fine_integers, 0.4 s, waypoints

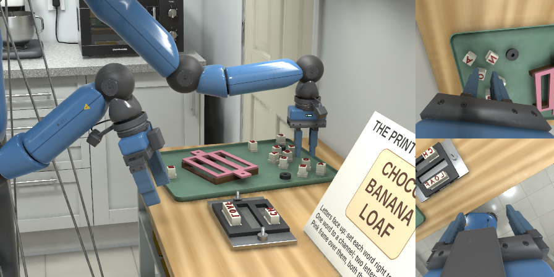R 405 -158 149, 34 6 -94, 17 -99 0, 94. L 608 408 60, 0 0 -100, -93 -36 0, 28. Base. Camera 866 -1338 661, -28 91 -31, 96 29 0
40454,-15791,14879,-30559,-2657,-5383,9400,60811,40839,6030,25909,-17718,-22,2785,0,0,0

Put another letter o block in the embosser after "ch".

40441,-15826,14876,-30561,-2656,-5381,9400,60908,42792,5444,25831,-17901,21,2785,-10,-9,-2
